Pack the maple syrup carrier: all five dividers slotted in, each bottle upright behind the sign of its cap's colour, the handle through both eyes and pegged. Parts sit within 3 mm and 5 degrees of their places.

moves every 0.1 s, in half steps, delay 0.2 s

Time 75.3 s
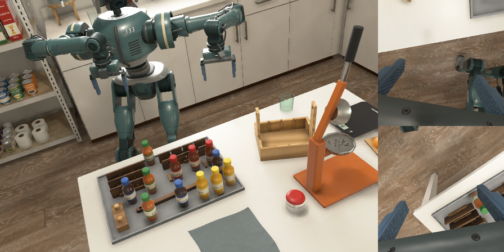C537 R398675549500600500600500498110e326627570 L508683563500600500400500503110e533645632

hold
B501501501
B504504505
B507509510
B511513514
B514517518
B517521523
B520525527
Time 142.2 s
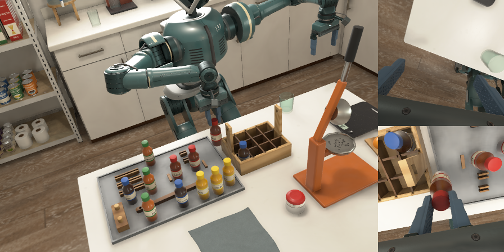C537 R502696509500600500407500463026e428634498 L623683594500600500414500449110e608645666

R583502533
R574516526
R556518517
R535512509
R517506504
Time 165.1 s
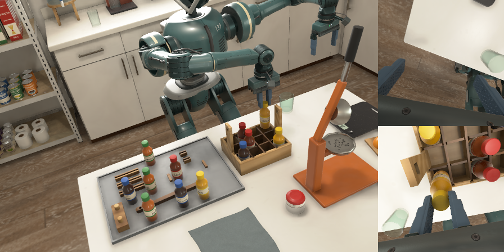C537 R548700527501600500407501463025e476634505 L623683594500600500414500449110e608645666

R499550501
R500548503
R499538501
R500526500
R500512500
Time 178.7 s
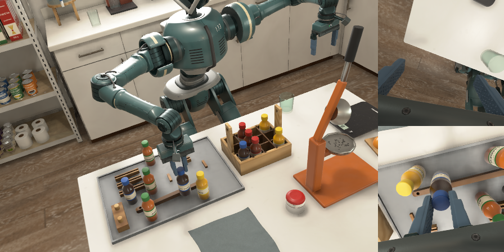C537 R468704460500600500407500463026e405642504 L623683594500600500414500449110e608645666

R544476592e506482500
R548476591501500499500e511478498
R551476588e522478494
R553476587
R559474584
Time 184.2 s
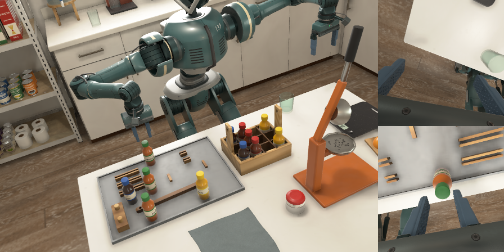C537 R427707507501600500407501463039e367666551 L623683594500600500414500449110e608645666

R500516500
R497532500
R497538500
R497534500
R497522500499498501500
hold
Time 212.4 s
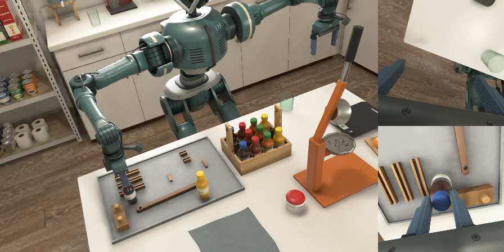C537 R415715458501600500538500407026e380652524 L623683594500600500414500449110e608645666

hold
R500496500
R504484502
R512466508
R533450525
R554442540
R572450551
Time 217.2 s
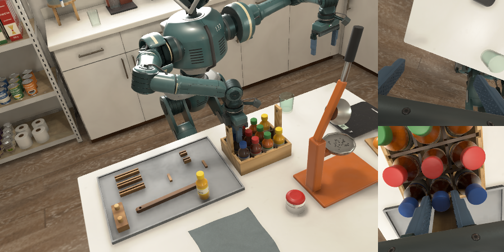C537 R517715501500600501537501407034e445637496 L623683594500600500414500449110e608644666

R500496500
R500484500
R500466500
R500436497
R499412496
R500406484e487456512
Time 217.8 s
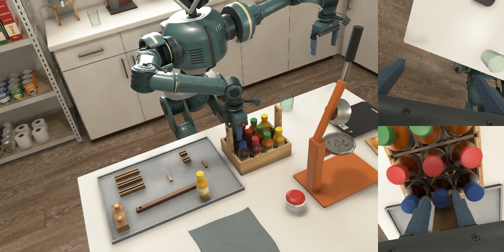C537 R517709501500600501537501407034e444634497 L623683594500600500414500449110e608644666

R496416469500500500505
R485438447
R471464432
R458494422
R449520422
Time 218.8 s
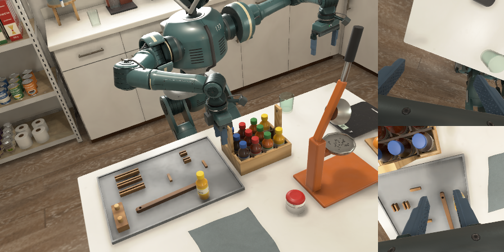C537 R499695471500600501537501407039e428634498 L623683594500600500414500449110e608644666

R431542441
R452534457
R469524474499500501500
R487510488
hold
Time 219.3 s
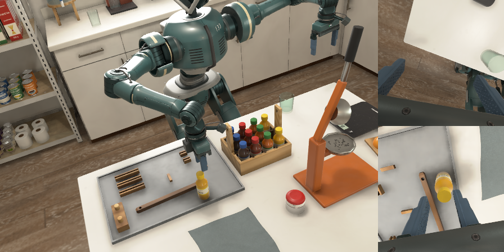C537 R483705457501600501537500407039e420640498 L623683594500600500414500449110e608644666

hold
hold
R500500500
R500510500
R499526501
R500538503
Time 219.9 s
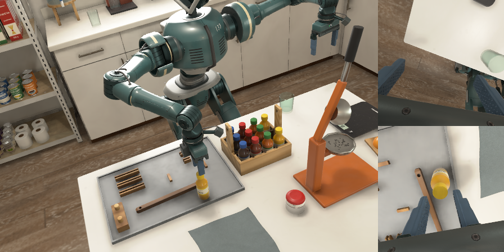C537 R482707456501600500537500407039e420640498 L623683594500600500414500449110e608644666

R500540503
R500530500
R500514500
hold
hold
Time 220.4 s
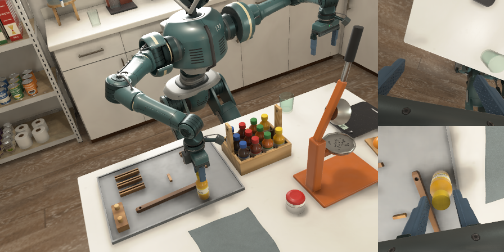C537 R482715456501600500537500407039e421643498 L623683594500600500414500449110e608644666

R500500500500500500461
hold
hold
hold
hold
hold
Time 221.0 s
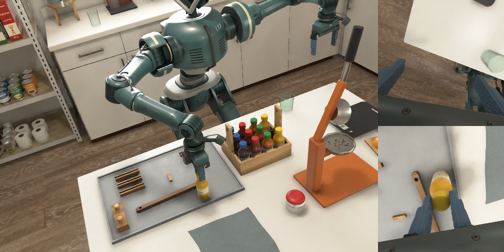C537 R482715456501600500537500407026e421643498 L623683594500600500414500449110e608644666

R500490500
R500476500
R507452502
R521426505
R542416514e525460502
R561420526e543458500
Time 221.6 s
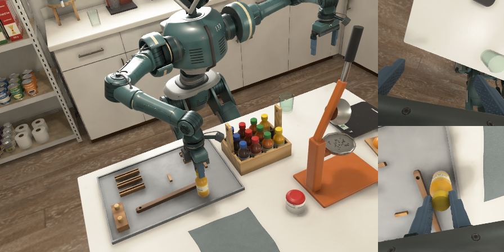C537 R482708456501600500537500407026e421640498 L623683594500600500414500449110e608644666

R570428537e547462501
R574430544
R572428548
R569428551
R569434554
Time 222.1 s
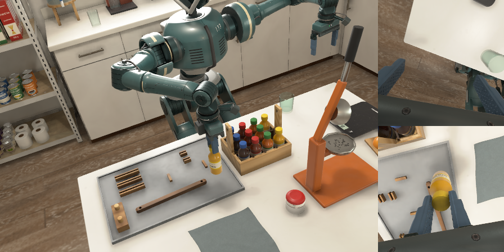C537 R500687465500600500537500407026e433630498 L623683594500600500414500449110e608644666

R570448558
R575462567
R578480573e561476515
R579490574e564480518
R579494577e565486519
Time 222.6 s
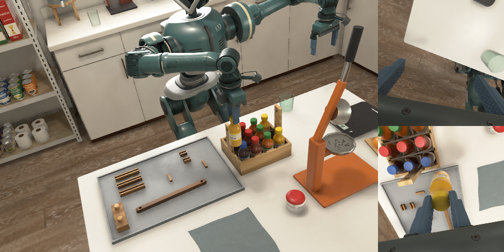C537 R522673483500600500537500407026e448622501 L623683594500600500414500449110e608644666

R578494578e568490522
R576492577e569490527
R575498578e569494530
R569512575e565500528
R556536563
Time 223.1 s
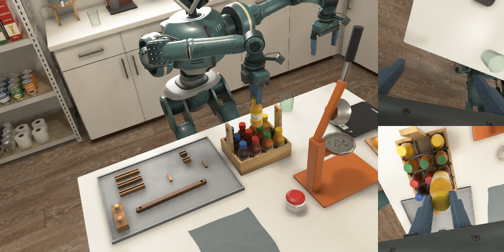C537 R543671504500600500537500407026e467619508 L623683594500600500414500449110e608644666

R543560545
R525582528
R511594512
R503586503
R499562501
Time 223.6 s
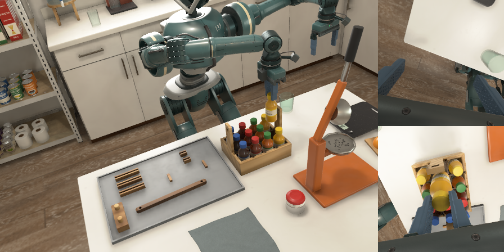C537 R553686515500600500537500407026e478626509 L623683594500600500414500449110e608644666

R499532501
R500512500
hold
hold
hold
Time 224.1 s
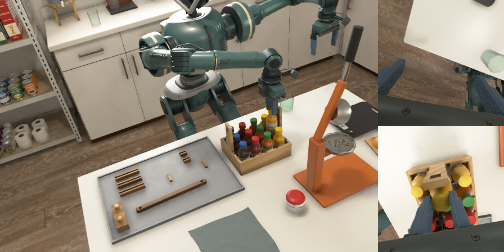C537 R553698515500600500537500407026e479631508 L623683594500600500414500449110e608644666

R500500500
R499506501
R499510501
R499512499
R500510500
R500510500
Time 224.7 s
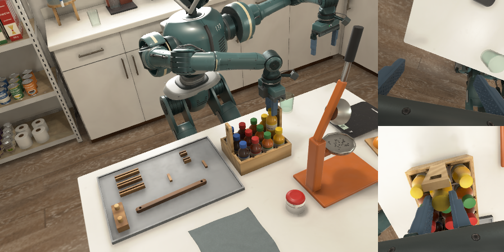C537 R553701515500600500537500407026e479632508 L623683594500600500414500449110e608644666

R500508500
R500506500
R500506500
R500506500
hold
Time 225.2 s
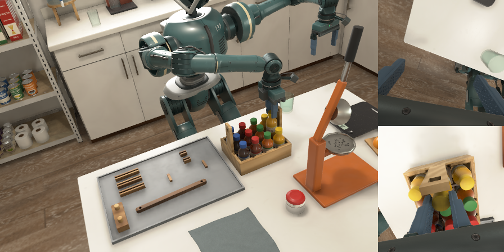C537 R553703515500600500537500407026e479633508 L623683594500600500414500449110e608644666

hold
hold
R500512500
R500526500
R499540501e504514499
R499544501501500499500e507516499
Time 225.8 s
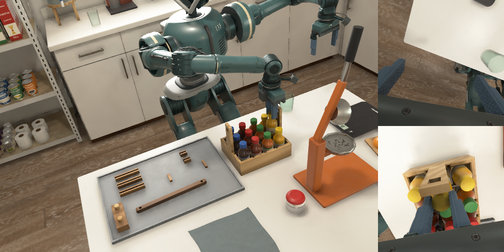C537 R553705515500600500537500407026e479635507 L623683594500600500414500449110e608644666

R500540503
R500528500
R500512500
R500504500500500500510
R500502500500500500508
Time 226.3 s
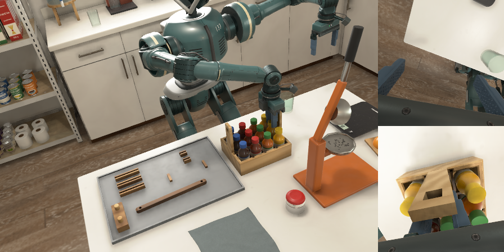C537 R553714515501600501537501407026e480638507 L623683594500600500414500449110e608644666

hold
hold
R500498500
R499484499
R497466497
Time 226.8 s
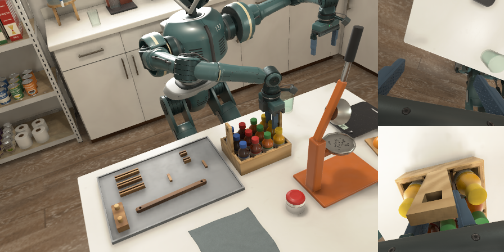C537 R553714515500600501537501407034e481638507 L623683594500600500414500449110e608644666

R492444488
R483430475
R466440458
R452460443501500501496
R440484430
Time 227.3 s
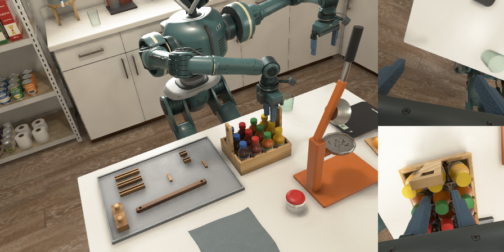C537 R548701510501600501537500407034e474631505 L623683594500600500414500449110e608644666

R431502425
R425512425499498501500
R425514425e432504480
R422514427e432504483
R419512430e429508486
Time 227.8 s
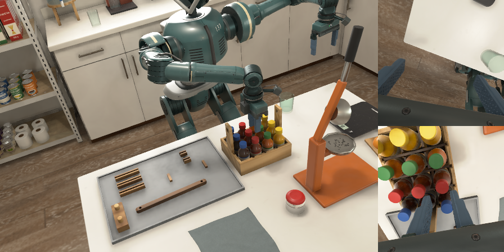C537 R528701488500600501538500407030e456632499 L623683594500600499414499449110e608644666

R416516433e428512489
R414520437e431516492
R414522440500498500500e432514496
R411526442
R412526447
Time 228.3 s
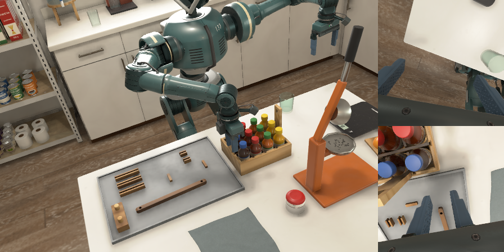C537 R507705473501600501538500408030e437635497 L623683594500600500414500449110e608644666

R411526451
R407526452
R406528455
R403528457
R404526465501498501500e447512515
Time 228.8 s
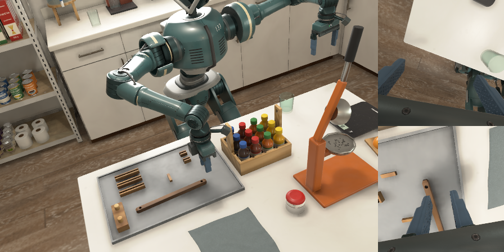C537 R482712459501600500539500408030e419641498 L623683594500600499414500449110e608644666

R400526466e447512518
R403526469e448516520
R400528471499500501500e448518522
R401528476e455514521
R398528478
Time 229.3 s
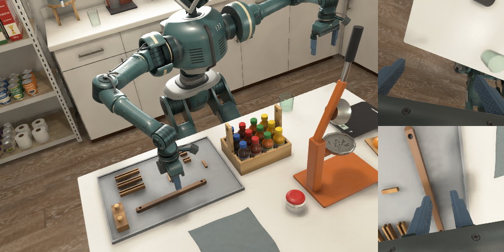C537 R455720451501600501540500408030e405645503 L623683594500600500414500449110e608644666

R399526480
R403532484500498500500
R411538488
R438536494
R462526496
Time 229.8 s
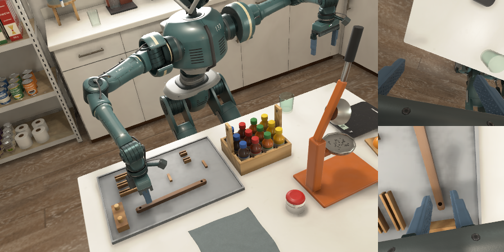C537 R429728446501600500540500409030e395650509 L623683594500600500414500449110e608644666

R483512499
hold
hold
R501516499
R500530497
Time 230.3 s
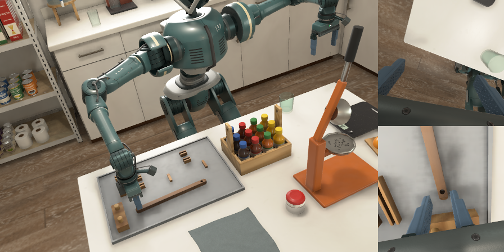C537 R424732446501600500540500409030e394651510 L623683594500600500414500449110e608644666

R500538497
R503534497
R501520499
hold
hold
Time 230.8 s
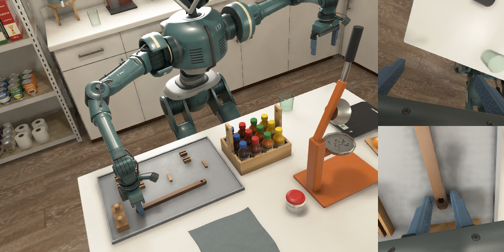C537 R424740445501600500540500409030e397654508 L623683594500600500414500449110e608644666

R500500500500502500470
R500500500
hold
hold
hold
hold
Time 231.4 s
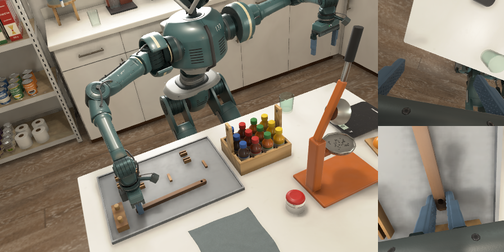C537 R424740445501600500539500408016e397654508 L623683594500600500414500449110e608644666

R501498501
R507488507
R512476516
R524456530
R534438545500502500500
R541426552
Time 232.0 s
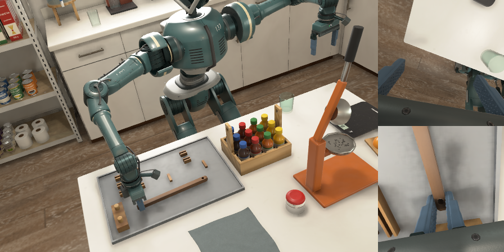C537 R427735449500600500540500408015e393652511 L623683594500600500414500449110e608644666

R543424555
R542424556503502500500
R542426556
R542428553501502499500
R538434549501502499500
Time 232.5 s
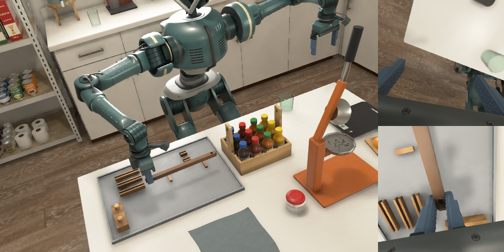C537 R438714463500600500538500408015e386649517 L623683594500600500414500449110e608644666

R529448539501502499500
R518468524
R509486510
hold
hold
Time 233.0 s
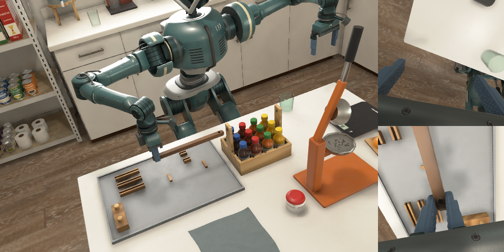C537 R444703472500600500537500407015e385648518 L623683594500600500414500449110e608644666

R500500500
hold
R503500500
R506500500
R508498501
R510496499
R511498501
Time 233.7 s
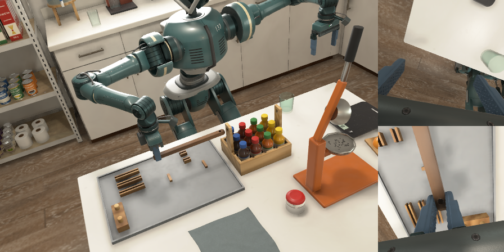C537 R445702472500600501537500407015e386647518 L623683594500600500414500449110e608644666

R510500502
R510500505
R510498505
R511500503
R510500502
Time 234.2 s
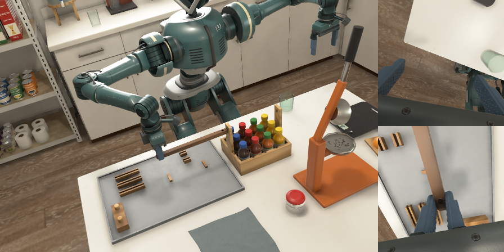C537 R448702473500600501537500407015e387647516 L623683594500600500414500449110e608644666

R508500503
R505500503
hold
hold
hold
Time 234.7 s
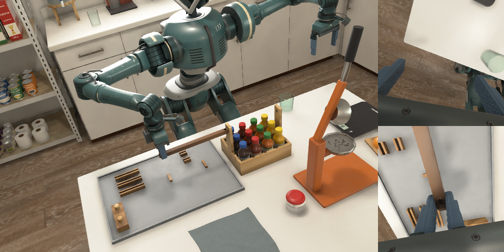C537 R450702473500600500537500407015e388646516 L623683594500600500414500449110e608644666

R517500507
R535500515
R557498525
R573498531e543478470
R583500533499500499500
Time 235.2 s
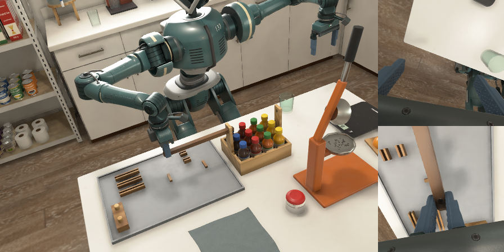C537 R457702476500600500537500407015e391645513 L623683594500600500414500449110e608644666

R583500533
R582500535
R582500535
R583498533e567480473
R580498533e572480476
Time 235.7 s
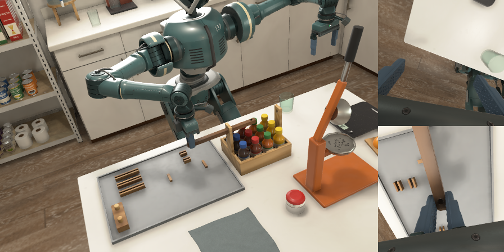C537 R482702486500600500537500407015e407640504 L623683594500600500414500449110e608644666

R562500525
R542500517
R521500508
R507500502
hold
